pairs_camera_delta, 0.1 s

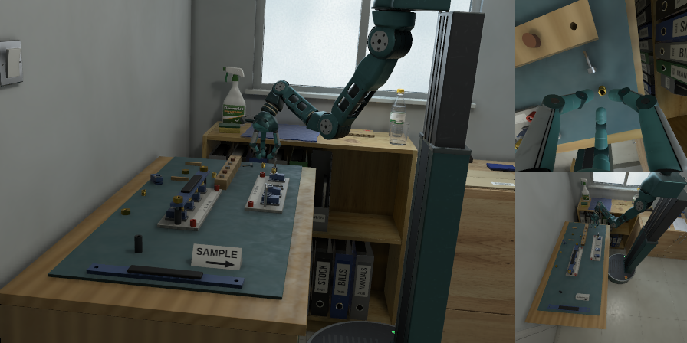R 24 -62 2055, -5 96 27, 80 -12 58, 27, tips 0 -22 153, 19 11 153, -19 11 152. Base. Camera 1409, 5 -96 -27

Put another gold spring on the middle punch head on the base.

position x=+0 y=+0 z=+1 rotation rx=+0.4 ry=-0.1 rz=-0.2 grip=-1 thumb thumb_x=+0 thumb_y=+0 thumb_z=+0 index index_x=+0 index_y=+0 index_z=+0 middle middle_x=+0 middle_y=+0 middle_z=+0 | base forward=+0 left=+0 turn_left=+0.0
